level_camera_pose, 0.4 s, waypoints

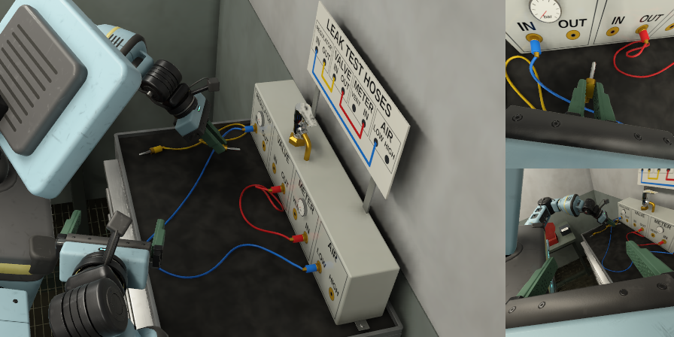R -131 729 663, 1 29 96, 100 5 -2, 110. L 13 1003 1179, 65 76 -7, -10 0 -99, 14. Camera 1072, 6 67 74, 100 -9 0
R467682416501529596600505498110 L503751545565576493490500401014

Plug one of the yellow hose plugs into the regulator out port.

L508754548564576510516500401000
